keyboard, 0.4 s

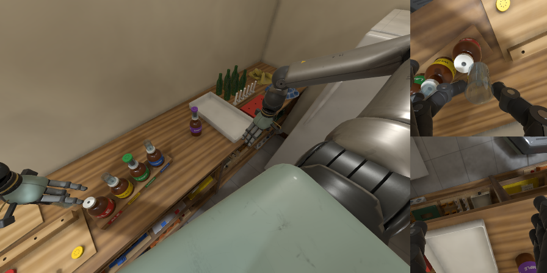R 269 563 448, 1 100 0, -85 1 -52, 126, tips 0 -75 145, 23 74 147, 0 74 147, -23 74 147. L -509 514 123, 0 100 0, -98 0 -21, 29, tips 0 25 145, 23 -78 145, 0 -22 146, -23 -78 145. Base. Camera 1660, 0 79 61, 100 0 0

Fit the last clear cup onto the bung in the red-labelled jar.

L> d27 f4 w16 x15
